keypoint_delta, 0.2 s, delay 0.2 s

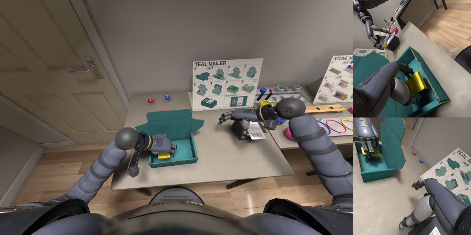R 260 478 296, -13 98 -12, -71 0 71, 96, tips 15 -12 123, 23 106 124, 7 106 125, -10 40 66, -22 39 60. L -59 543 208, -2 99 17, -99 0 -11, 50, tips 15 -14 124, 24 -79 125, 6 -79 125, -10 -43 56, -22 -42 51. Base. Head 0 53. Camera 605, 0 80 60, 100 0 0

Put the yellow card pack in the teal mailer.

R500500500t500500500m500500500l500500500 L500542500515499502485499499t502485498i499508499m500508498r500501501l501501501 B500500500 E501500
